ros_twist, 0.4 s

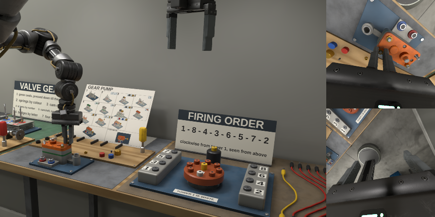R 499 -389 487, 0 0 -100, 0 -100 0, 110. L 426 226 89, 0 0 -100, -75 66 0, 12. Camera 36 -891 484, 60 77 -22, 79 -61 3

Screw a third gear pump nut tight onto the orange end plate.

right_twist: {linear: {x: 0.000, y: 0.000, z: 0.000}, angular: {x: 0.00, y: 0.00, z: 0.00}}
right_gripper: {position: 0.110}
left_twist: {linear: {x: -0.001, y: 0.001, z: 0.000}, angular: {x: 0.00, y: 0.01, z: -2.00}}
left_gripper: {position: 0.008}
